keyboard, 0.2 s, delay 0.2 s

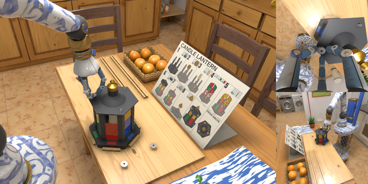R -155 546 702, 11 99 -1, 80 -10 -59, 27, tips 0 -22 147, 19 11 146, -19 11 146. Base. Camera 763, 2 61 79, 100 -3 0

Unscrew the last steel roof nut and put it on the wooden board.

> s1 i2 e23 x1
